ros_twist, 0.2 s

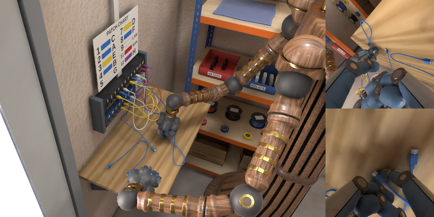R 591 99 22, 16 -8 -98, -87 46 -17, 0, tips 0 21 147, 14 0 182, 0 -25 104, -14 0 181. L 543 447 135, 2 -86 -52, -1 52 -86, 0, tips 0 -21 148, 15 0 179, 0 25 105, -14 0 179. Base. Camera 266 1226 1254, 22 -72 -66, -94 -34 5

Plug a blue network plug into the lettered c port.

right_twist: {linear: {x: -0.002, y: -0.002, z: 0.005}, angular: {x: 0.00, y: 0.00, z: 0.00}}
right_gripper: {position: 0.000}
right_thumb: {thumb_x: 0.000, thumb_y: 0.000, thumb_z: 0.000}
right_index: {index_x: 0.000, index_y: 0.000, index_z: 0.000}
right_middle: {middle_x: 0.000, middle_y: 0.000, middle_z: 0.000}
right_ring: {ring_x: 0.000, ring_y: 0.000, ring_z: 0.000}
left_twist: {linear: {x: 0.000, y: 0.000, z: 0.000}, angular: {x: 0.00, y: 0.00, z: 0.00}}
left_gripper: {position: 0.000}
left_thumb: {thumb_x: 0.000, thumb_y: -0.003, thumb_z: -0.007}
left_index: {index_x: 0.000, index_y: 0.000, index_z: 0.000}
left_middle: {middle_x: 0.000, middle_y: 0.000, middle_z: 0.000}
left_ring: {ring_x: 0.000, ring_y: 0.000, ring_z: 0.000}
cmd_vel: {linear: {x: 0.000, y: 0.000}, angular: {z: 0.00}}
